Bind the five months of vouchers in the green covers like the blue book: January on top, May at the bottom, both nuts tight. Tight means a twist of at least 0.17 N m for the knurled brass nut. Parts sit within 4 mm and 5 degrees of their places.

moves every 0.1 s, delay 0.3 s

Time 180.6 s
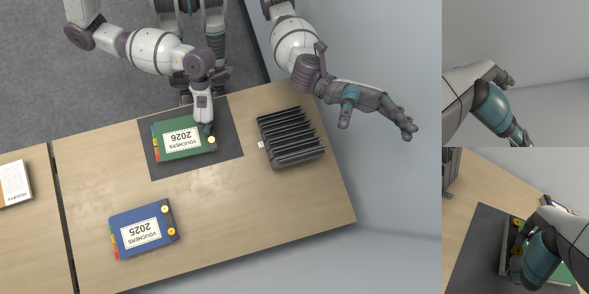C579 R487788329498600496506496400012t524535633i526581635m508555578e384756402 L584668292493444418400498510119t521514652i530370654m506370654e552759432

R500499499502450498500m500498509
R500499499502455498500m500500508
R501500499503457499500m500501505
R501500499503458499500i499500500m500501504
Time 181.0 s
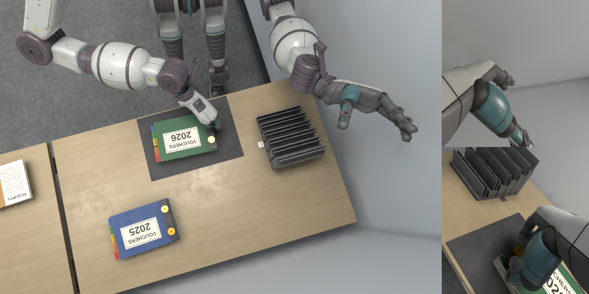C579 R487789328499600496574498433013t524534633i526582635m508554585e358738379 L584668292493444417400498510119t521514652i530370654m506370654e552759432

R501499498502458499500
R500499498502458499500m500500502
R501499498502458499500
R502499499503458500500
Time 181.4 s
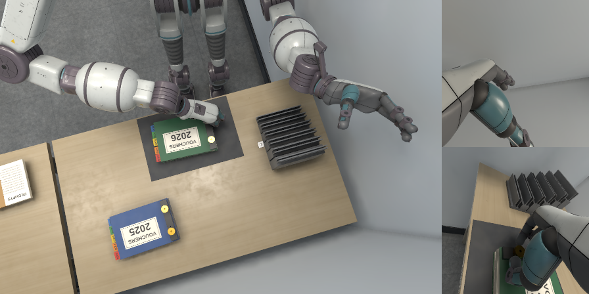C579 R488789328501600498599499487013t524534633i526582635m508554591e351720355 L584668292493444417400498509119t521514652i530370654m506370654e552759432

R502499500502455501500
R502499500502453501500
R502499500502455500500
R503499500502461500500
